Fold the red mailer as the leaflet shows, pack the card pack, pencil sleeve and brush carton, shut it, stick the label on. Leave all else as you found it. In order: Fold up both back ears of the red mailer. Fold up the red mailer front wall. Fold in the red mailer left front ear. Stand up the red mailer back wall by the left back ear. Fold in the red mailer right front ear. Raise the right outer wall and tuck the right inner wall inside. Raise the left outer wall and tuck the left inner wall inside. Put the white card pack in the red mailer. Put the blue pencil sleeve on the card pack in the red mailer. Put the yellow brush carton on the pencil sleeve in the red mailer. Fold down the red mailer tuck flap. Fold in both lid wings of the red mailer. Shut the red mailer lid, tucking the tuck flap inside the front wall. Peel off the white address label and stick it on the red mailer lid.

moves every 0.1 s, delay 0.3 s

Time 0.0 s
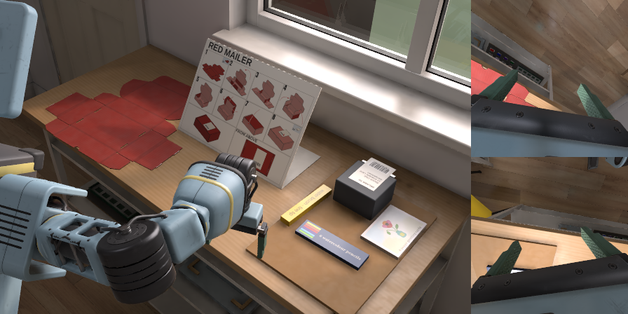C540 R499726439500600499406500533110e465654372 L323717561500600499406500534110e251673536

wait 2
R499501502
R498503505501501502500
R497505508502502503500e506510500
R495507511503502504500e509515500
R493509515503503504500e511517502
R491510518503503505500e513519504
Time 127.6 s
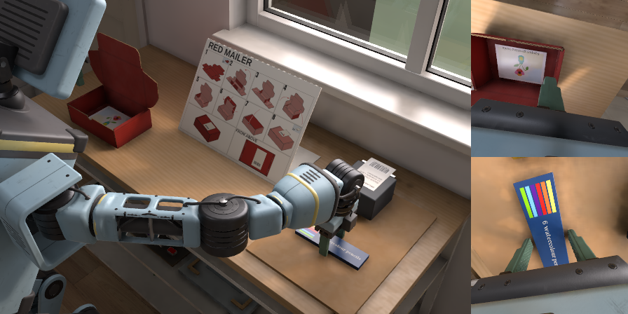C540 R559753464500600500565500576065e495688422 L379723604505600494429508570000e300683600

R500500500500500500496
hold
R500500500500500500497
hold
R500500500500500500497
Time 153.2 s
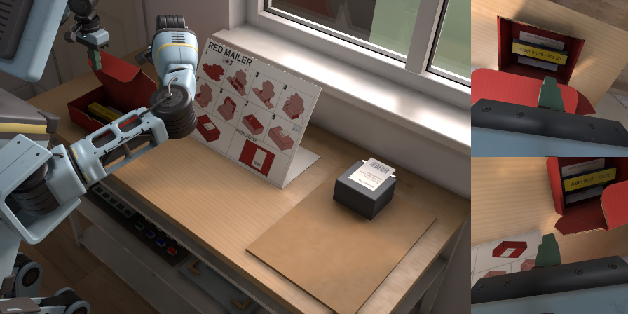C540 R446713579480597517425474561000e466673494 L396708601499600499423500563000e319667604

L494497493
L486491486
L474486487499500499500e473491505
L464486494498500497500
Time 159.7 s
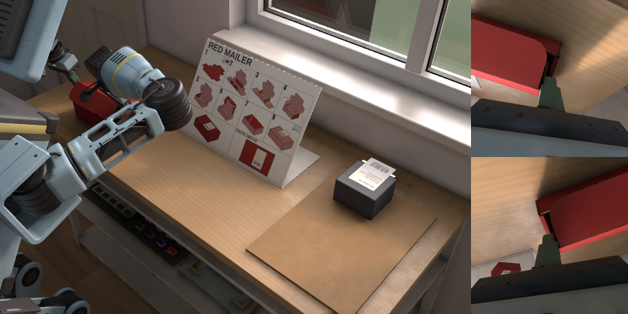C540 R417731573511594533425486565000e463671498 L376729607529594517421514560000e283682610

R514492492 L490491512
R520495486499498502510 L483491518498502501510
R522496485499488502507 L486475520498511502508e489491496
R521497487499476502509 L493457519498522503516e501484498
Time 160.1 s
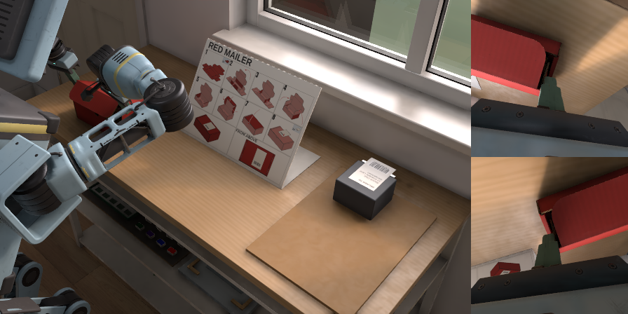C540 R419728573508595530425485565000e465670496 L375727609528595513422514561000e282681609

R519499490500471502500 L499454514501528503500e508484499
R516500493501470501503 L500462509503530503521e509485499
R512500497503470500500 L501469504506530502500
R509500501504470499504 L503474500509530502511
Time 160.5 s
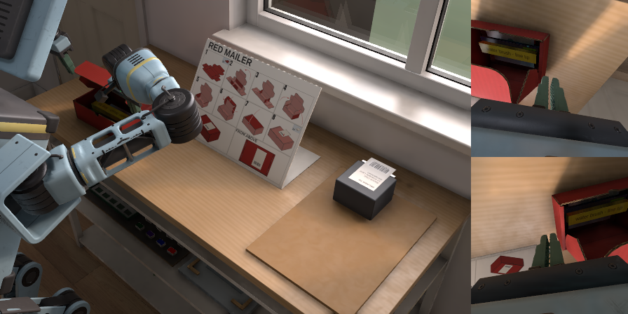C540 R427726568500595530415484551009e470672487 L371716616527596506433514573007e280678608

R507503503505470498500 L505481497510530502500
R505502506506471498503e502508498 L508483494510529502508
R503503508506471497500e501508500 L515488488509529502500
R501504509507471497504e500509503 L523492483509528503505
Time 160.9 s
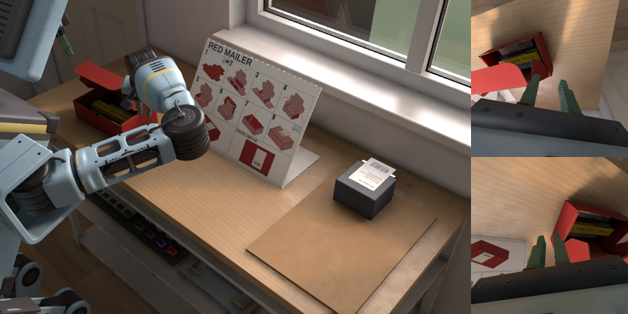C540 R433726566486594531402482509016e474678480 L371702618525597502471506595039e284673608

R499506511507471497500 L532497476509528504500
R497506513507471497504 L538501471509529504504e539490497
R492509517507472497500 L539503470508528504500
R488512519507474497500 L536503472507526504500
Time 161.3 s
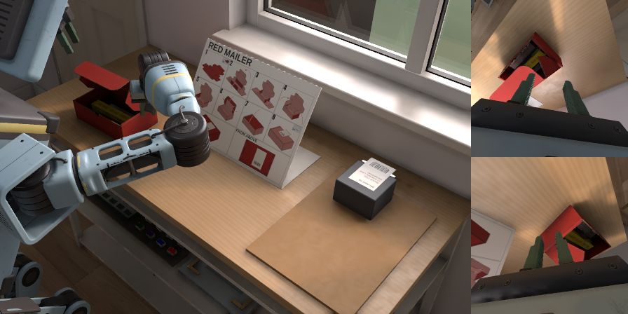C540 R434728569476592532407487466023e475682480 L377697613524597505513492599052e291669608

R488510517506481497500 L527502479505519503500
R492507512504488498500 L517501487503512502500
R496503506502494499500 L508500493502506501500
L503501497501502500503
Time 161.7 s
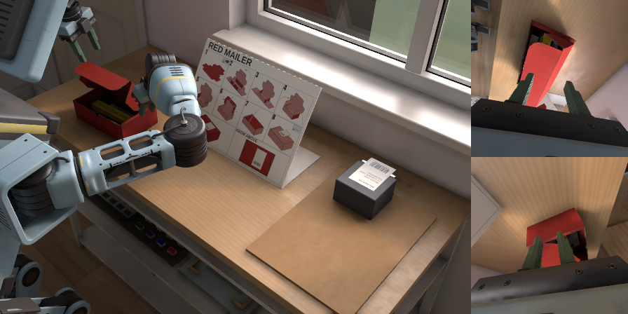C540 R431731576466590529428496430027e472687487 L393697601520598507553483583056e308666606

L500500500
hold
hold
hold
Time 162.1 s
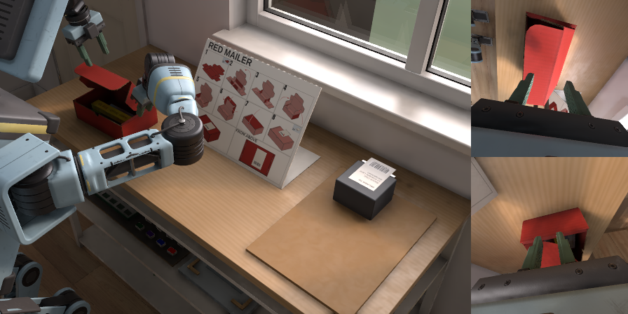C540 R429733579465589528437500423027e470689490 L398698597519598508562481576059e314666605

R501503509 L501503502497500502505
R502507516500499500500 L502507504494500504517
R500511514e493502513 L504512506491500507500
R498513508 L505516506490500509500
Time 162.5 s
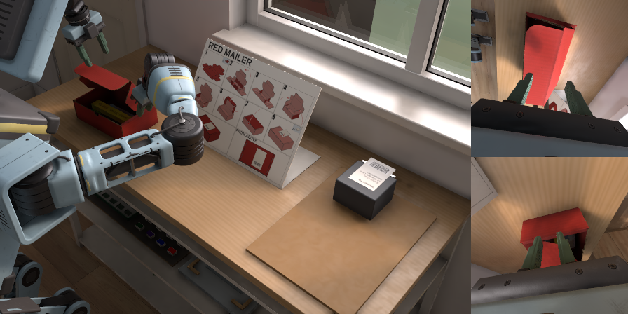C540 R429733579465589529436500423027e471689490 L398698597519598508562481576059e314666605

R497512503 L505517503493500506500
R498512501 L503517501497500503500
R498509500 L501510501
R499509500500500499500 L500504501
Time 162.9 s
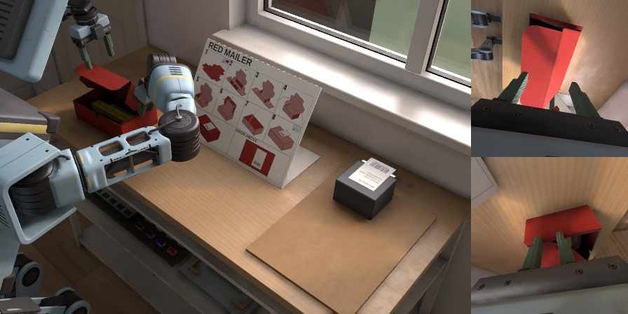C540 R429737585464589528437499422027e468690495 L399702600510599496563497577076e319669605

R499509500500500499503
R499509500499500499500
hold
hold
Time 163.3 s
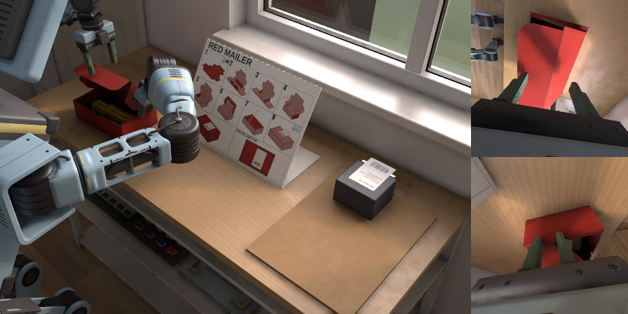C540 R429738585464589529437500422027e468691494 L400706600507600494563500577076e321671605

hold
R498511500 L498510497499500500488e496503502
R498512500 L495518494499500500482e492506504
L495521495500500500500
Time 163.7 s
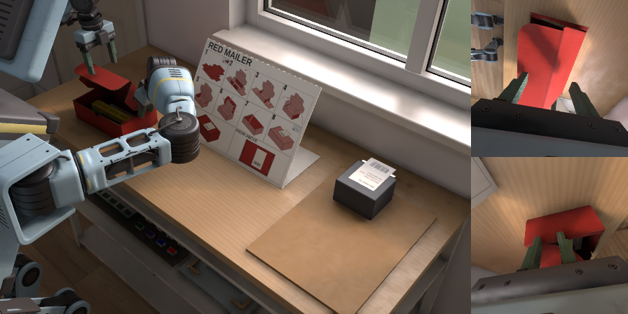C540 R429738585464589529437500422029e468691494 L400706600507600494563500577076e321671605

L497520498501500499493
L498519498503500498500
L498517499506500495493
L499514500512499491500
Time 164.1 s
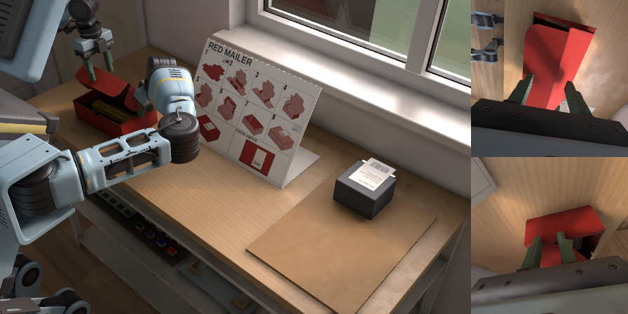C540 R429738585464588530437500422029e468691495 L398713597508600494563500577052e319673606

L499513501516499487497
L498513499517499486500e479500504
L497514498516499487500e482501503
L497514497515499489500
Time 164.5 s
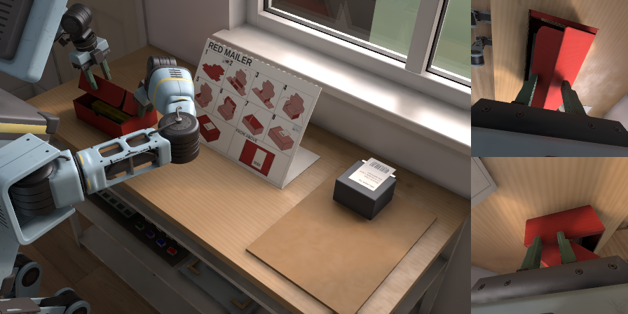C540 R429738585464588530437500422029e468691495 L397719596517598507562484577042e314676608

L497515497513499490500
L497515497512499491500
L497515497511500491503
L498513498509500494500
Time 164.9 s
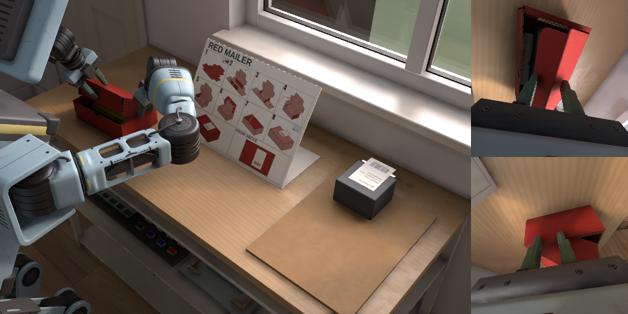C540 R429738585464588530437500422029e468692495 L396724595535589529555456571042e306677609

L498511498505500496500
L499508499502500498500
L499507499499500501506
L498506499491500508500
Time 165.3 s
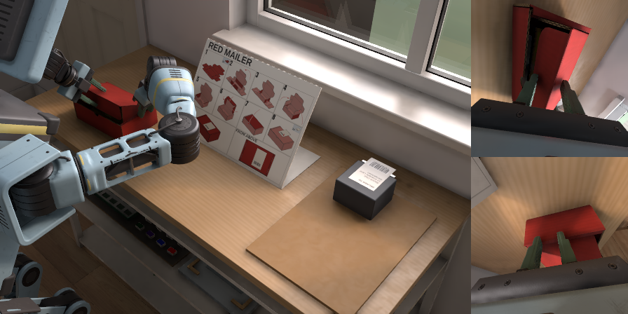C540 R429738585464588530437500422029e468692495 L394730593544579542549439563042e304681610

L497505498482501515503
L497503498477501518500
L497503497476501518508
L496506495477502517500e513499498
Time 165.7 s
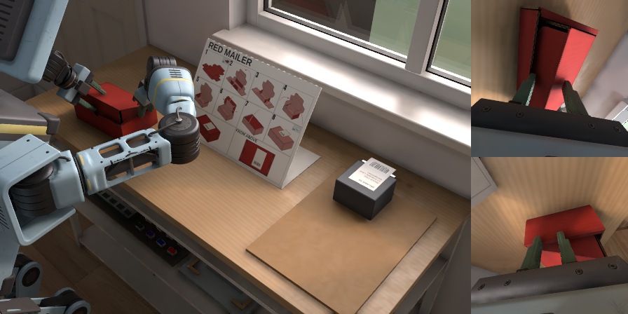C540 R429738585464588530437500422029e468692495 L393732592540584536552447567052e304682610

L496508494481502515505e513502498
L496511495487501510500
L497513496492500506500
L498512498
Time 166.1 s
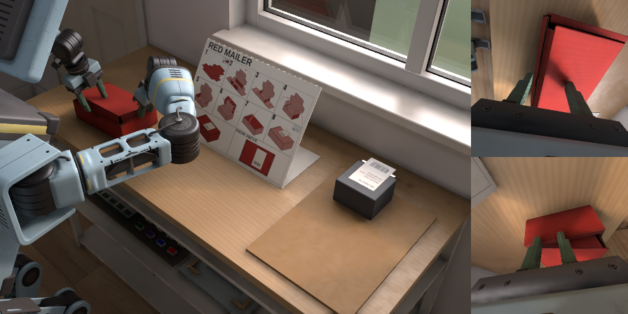C540 R429738585464588529437500422029e468692495 L392733590517598505562485577065e307681610

L499509499
hold
L500503501499500501500
hold
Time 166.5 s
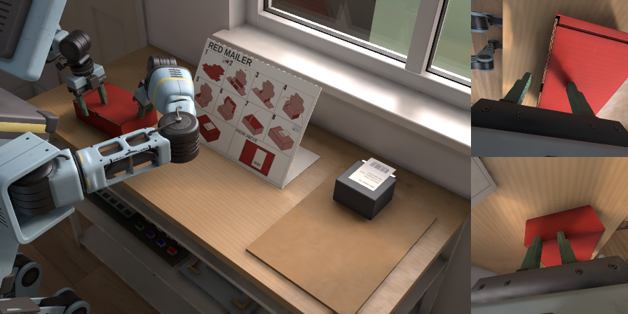C540 R429738585464588529437500422029e468691494 L391737589509599496563497577065e310684609

hold
R501501497 L499493500499500501497
R506490492499501499500 L498482500499500501492
R518477484499506501500 L498466500499500500500
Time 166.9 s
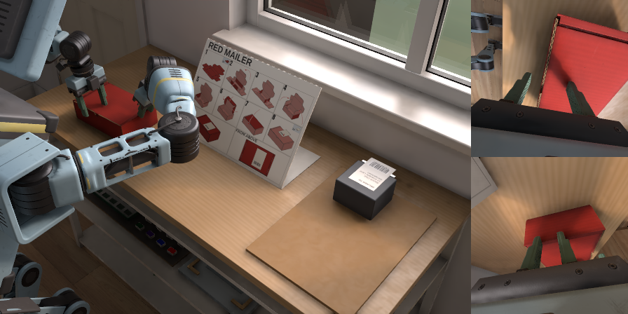C540 R429738585464588530437500422029e468691494 L391737589509599496563498577065e310684609

R530469476499513503503 L496456498498500501500
R539475470499519505500 L497453498
R543485468499523506500e518493452 L498457499e500477496
R544490467499524507500e515495451 L499468500e500480496
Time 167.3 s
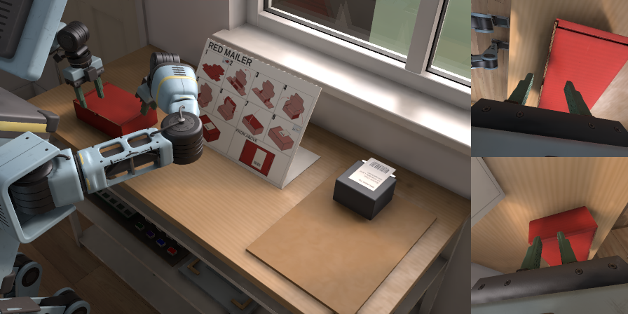C540 R436730579465588531430498429032e472688487 L389725589508599494563500577057e310679609

R544489467499525508503e511497453 L500480500500500500497
R545489467499524509500e508500452 L501491500
R545491466499524510500e505502456 L500498500
R544491466499524510500e502503456
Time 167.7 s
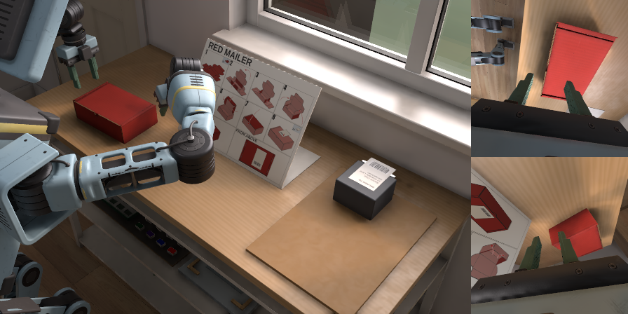C540 R455724565469586542410489458035e479686466 L389711588508599493564500577054e310671607

R544488467500524511504e500499460
R543491468500522511500e498500464
R540491470500520510500e497500469
R530492478500516507500
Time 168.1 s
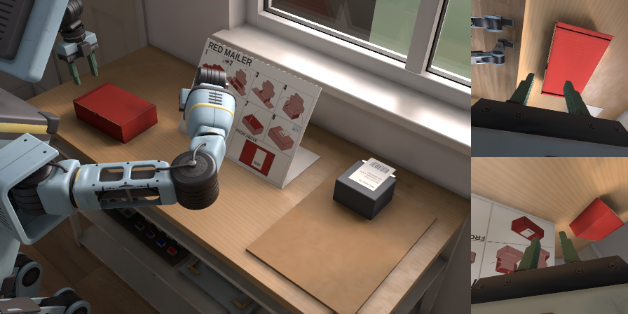C540 R471720553473582550404476488039e480686452 L389710588508599493564500577054e310671607

R520496485500511505500
R509498493
hold
hold
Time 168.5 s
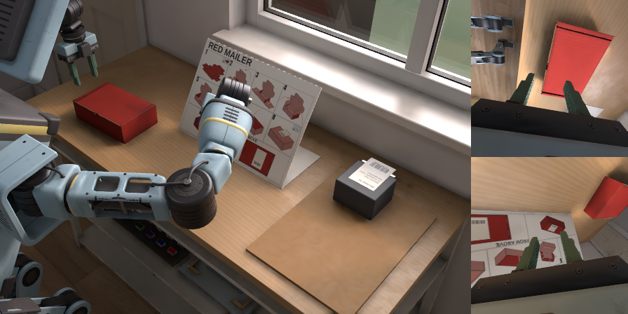C540 R487717542477579557408464513039e479686438 L389710588508599493564500577054e310671607

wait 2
R500503501e501508502 L500503500e503509502
R500510501e502525505 L500510500e508532505
R500521501e502542506 L501520501499500501500e512551506
R500527500e502548507 L501527501e513557505
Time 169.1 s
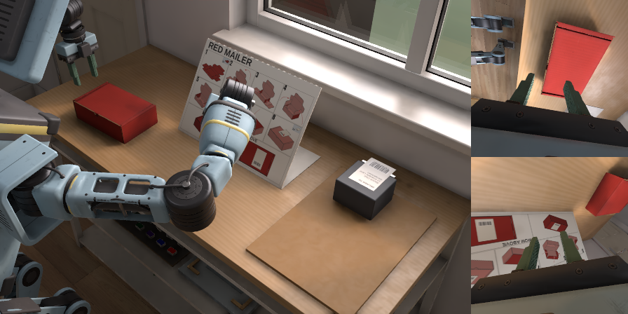C540 R488717540477579557409463515039e479687436 L389710588508599493564500577054e310671607

R500527500e501547507 L501527500e512554503
R499524500500500501500e501543507 L499525499e510548502
R500520501e501540508 L499520500e510542501
R500514500e501538510 L500514500e512536501
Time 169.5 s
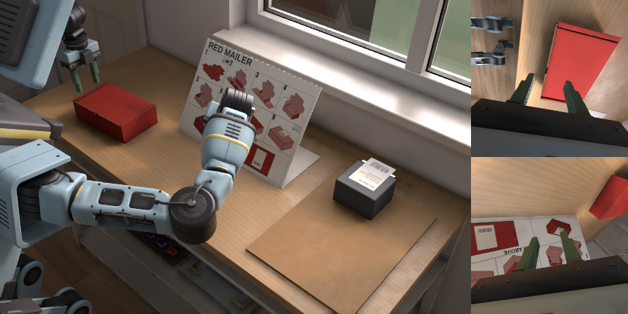C540 R488724541477579557408463515039e479701438 L389717589507599492564501577054e314689609

R499506500500500499500e500530510 L500506499501500500500e510525500
Re499515506
hold
hold
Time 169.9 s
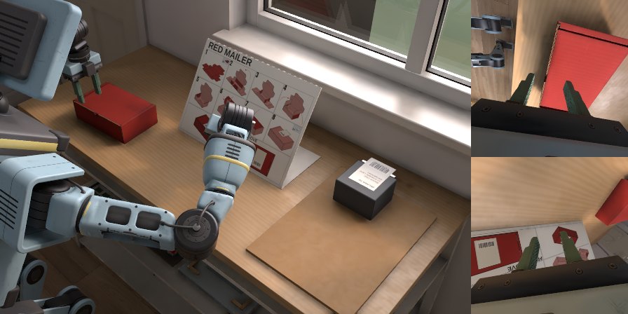C540 R488733541477579557409462516039e479719442 L389727589507599493563501577054e319708610

hold
hold
B500499501
B499497502
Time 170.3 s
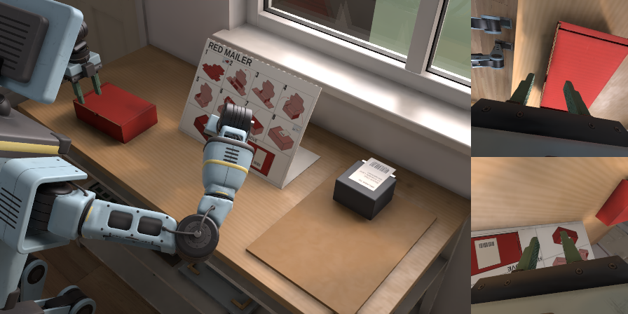C540 R488733541478579557408463516039e479723443 L389726588507600494563500577054e320710610

B497495503
B496492504
B495490506
B494488507
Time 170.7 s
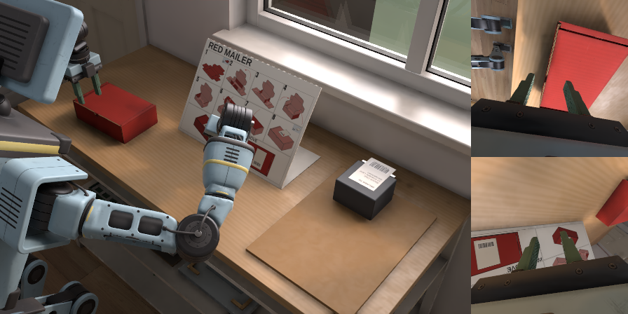C540 R488733541478579557408463515039e480723443 L389726588507600493563500578054e320710609

B493486508
B492484510
B492482511
B491480512
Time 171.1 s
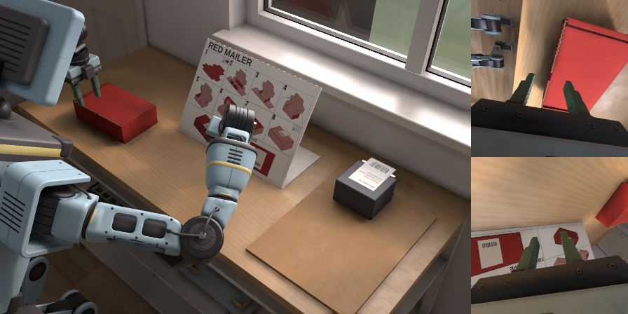C540 R489733539477579557408463514039e482723442 L389726585507600494562500578054e320710605

B489478513
B488476515
B488474516
R500500500 B487472517
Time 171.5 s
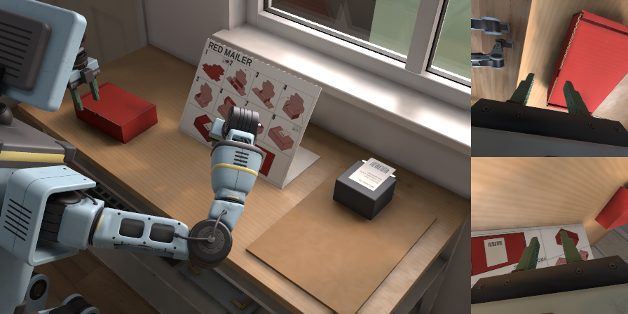C540 R491733537475579556408463511039e487723439 L389726579508600494560500580054e320710597

B486471518
B485469519
B485468519
B484466520
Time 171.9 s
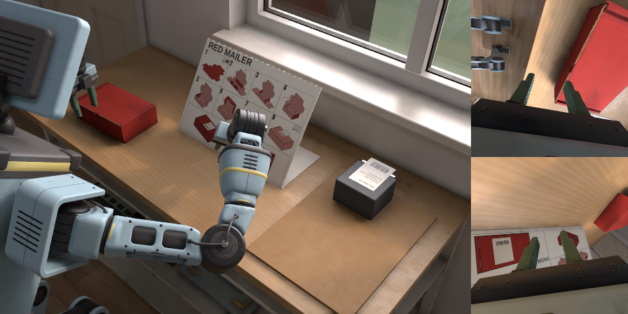C540 R493733533472579555407463507039e494723436 L390726571508600494556500583054e320710586

B483465521
B483464522
B483463523
B482462523
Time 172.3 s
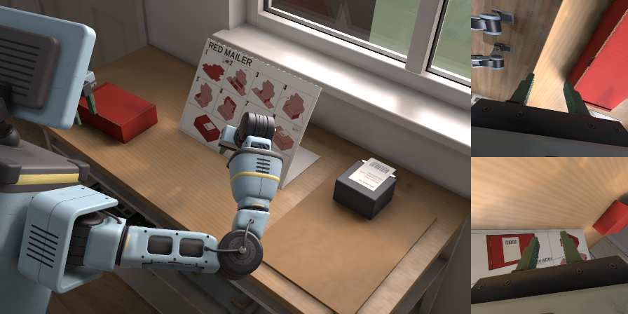C540 R497733529469579553407463501039e503723431 L391726561508600495551500586054e320710571

B482461523
B482460524
B481460525
B481460525
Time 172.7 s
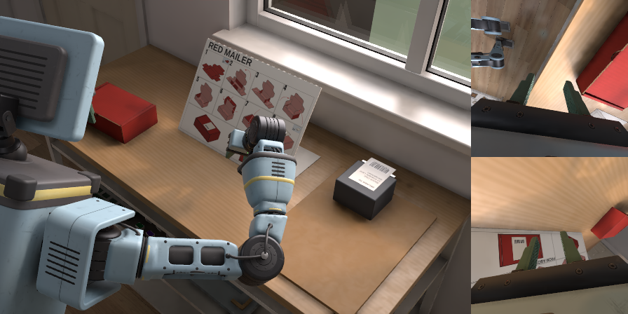C540 R501733524466579551407463495039e514723427 L394727549509600495545500589054e322710555

B481459524
B481459525
B480458525
B480459525
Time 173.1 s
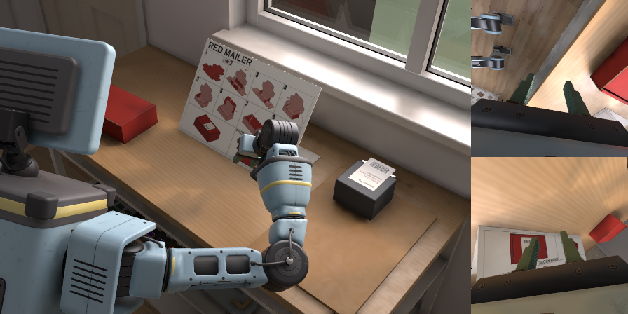C540 R506733519462579548408463488039e526723424 L397726536509600496538500592054e325710537

B481459525
B481459525
B481459524
B481460524
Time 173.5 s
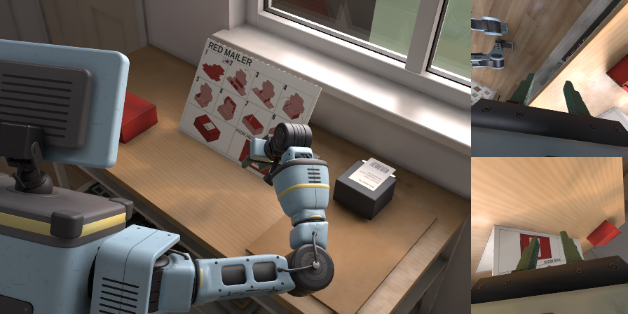C540 R512733515459579545409463481039e539723421 L402726523509600497531500595054e330710518

B482461524
B482462524
B482462523
L500500500 B483463522
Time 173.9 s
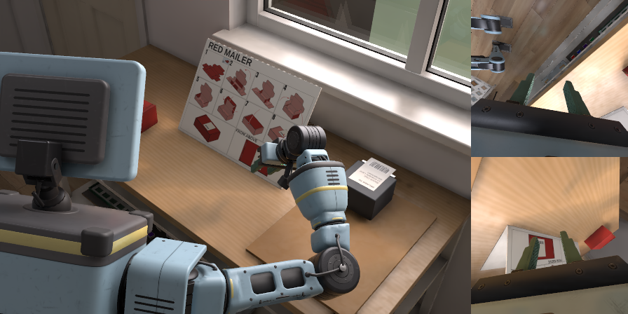C540 R517733511455579542411463475039e551723419 L408726511509600497524500597054e336710501

B483464521
B484466521
B484467520
B485468519
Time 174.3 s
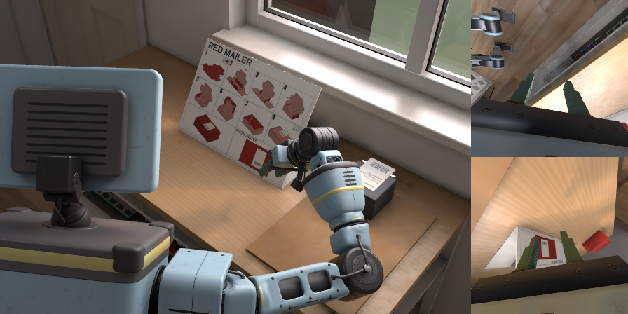C540 R523733508453579539413463469039e563723419 L413726500510600498517500599054e343710485

B485469518
B486471518
B487474516
B489475515
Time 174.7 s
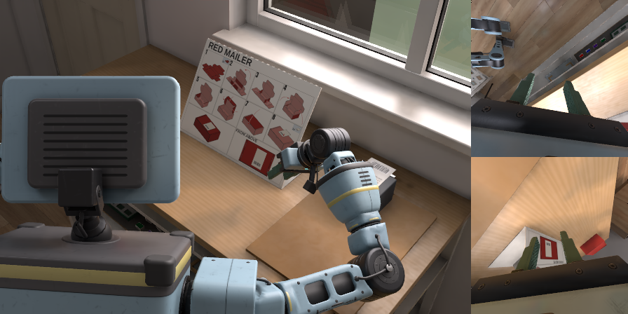C540 R528733505450579536415463463039e574723419 L419726491510600499511500599054e349710472

B489477514
B490478513
B491481512
B492483511
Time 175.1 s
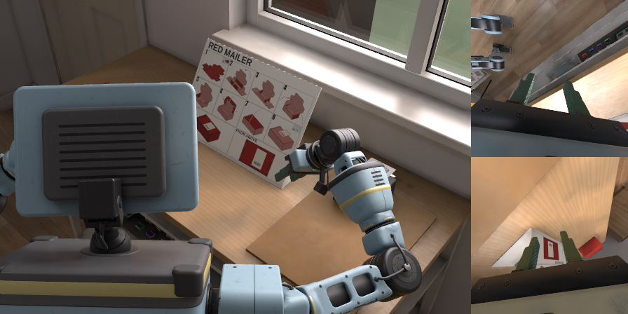C540 R532733503449579533417463459039e582723419 L424726484510600499506500600054e356710461

B492485509
B493487508
B494489507
B496491506
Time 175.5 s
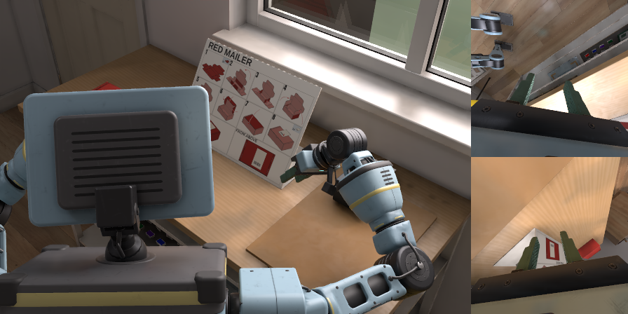C540 R535733502447579531418463456039e588723420 L428726479510600499503500600054e360710454

B497493504
B498495502
hold
hold
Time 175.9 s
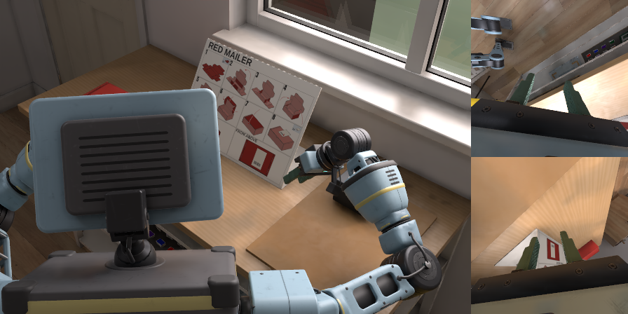C540 R537733501447579530419463454039e592723420 L430726476510600500500500600054e363710449

hold
R511496501498504503500
R525490501497510506500
R540484501495516509500
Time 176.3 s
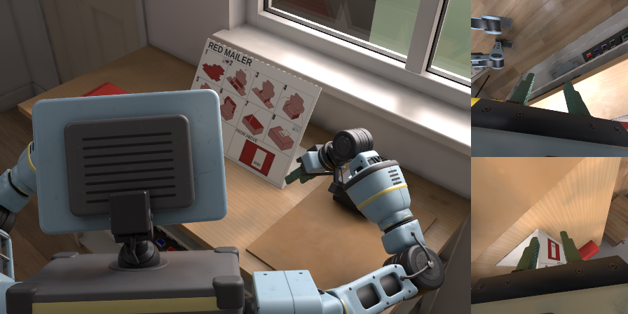C540 R538733501447579530419463454039e593723420 L431726475510600500500500600054e364710448

R550481502493520512500
R554479503492521513500
R556480503492521513500
R556484503492521513500
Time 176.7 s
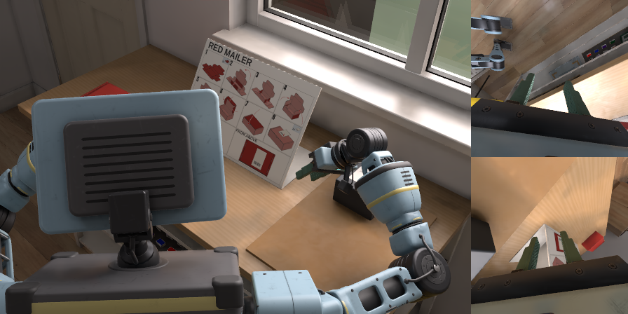C540 R548729502445576534417455467039e596721417 L431726475510600500500500600054e364710448

R557489503492521514500
R558495503491520515500e503491495
R558500502491519516500e501493500
R556502502492518516500
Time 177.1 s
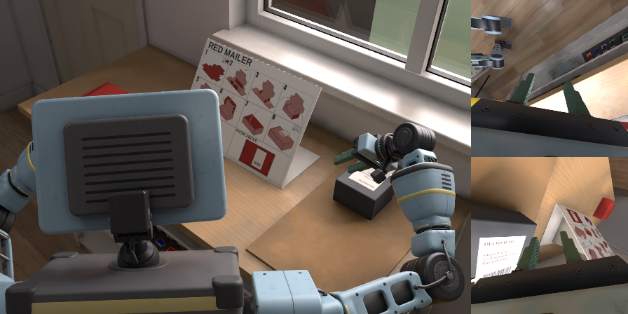C540 R571721503443570543423437499039e599717411 L431726475510600500500500600054e364710448

R551503503493517514500
R537502503494513511500
R523502502496508507500
R511501501498504502500
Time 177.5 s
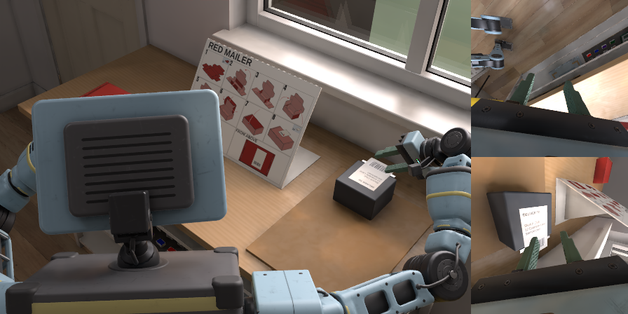C540 R596720504440562551443423528039e599715412 L431727475510600500500500600054e364711448

hold
hold
R500501501500500500500
hold
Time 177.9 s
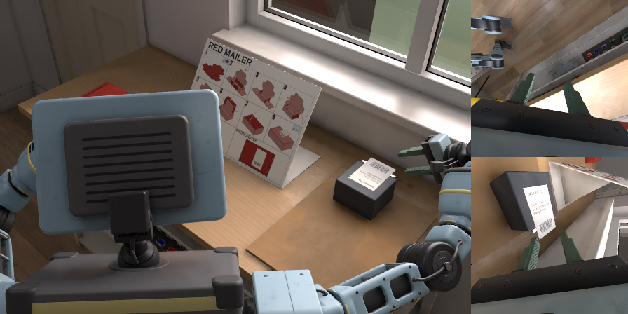C540 R608721505441559555457419540039e597712416 L431726475510600500500500600054e364710448

hold
R500504501503500503500
R500509503507500506500
R501515506510500510500
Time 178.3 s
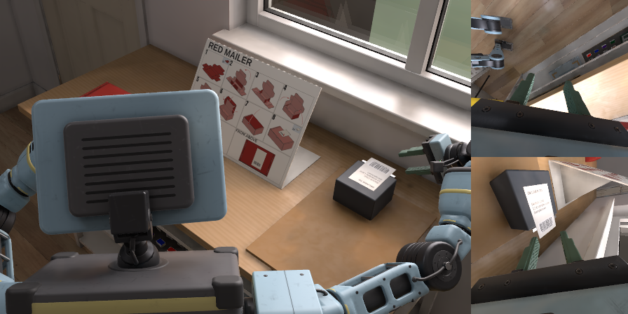C540 R608721505441559555457419541039e597712416 L431726475510600500500500600054e364711448

R501519508513500513497
R500521508514500515500
R499521508513500515500
R493515512511500512500
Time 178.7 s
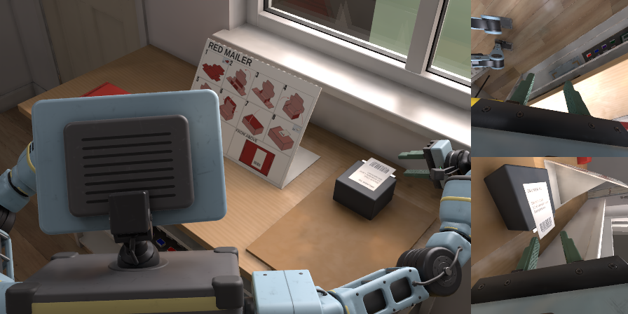C540 R608724507436549560465413533039e598716415 L431726475510600500500500600054e364711448

R487509515509500508500
R486504515506500505500
R488502512503500504482
R493500507
